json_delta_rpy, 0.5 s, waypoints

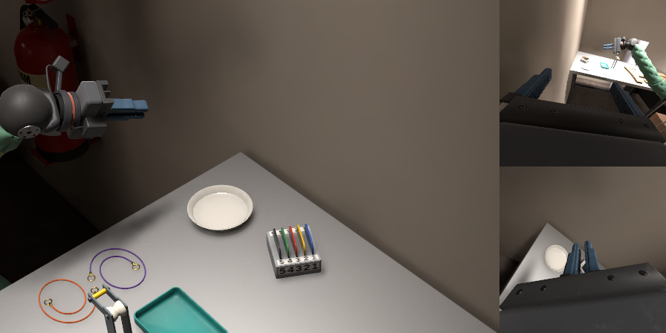R 433 -590 1085, 93 -10 -34, 27 -45 85, 10. L 525 80 1119, 15 -99 -7, -99 -15 -1, 110. Camera -79 -1686 1962, 43 63 -65, 81 -58 -2

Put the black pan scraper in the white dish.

{"right": {"position": {"x": 60.5, "y": -18.5, "z": -30.0}, "rotation": {"roll": -34.9, "pitch": 21.3, "yaw": 4.2}}, "left": {"position": {"x": -0.6, "y": 0.1, "z": 0.2}, "rotation": {"roll": 0.1, "pitch": -0.1, "yaw": 0.0}}}
